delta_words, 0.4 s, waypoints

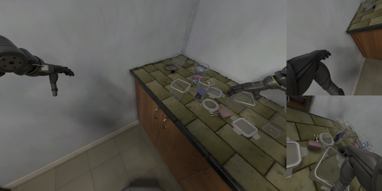R 527 413 386, 5 100 -3, -86 6 51, 81, tips -2 -22 94, 19 101 97, 3 102 98, -11 96 98, -25 102 73. L -333 287 352, 0 100 -1, 1 -1 -100, 81, tips 12 28 93, 18 -106 93, 3 -107 94, -11 -107 91, -25 -101 75. Base. Head 0 45. Camera 481, 0 71 71, 100 0 0

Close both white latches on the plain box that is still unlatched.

R right 1 down 1 away 3 tipaway 1 ccw 5 tipleft 1t499495496i500504498m500503498r500503497l500501500 Lt501501499m500500500r500500500l499498497 B500500500
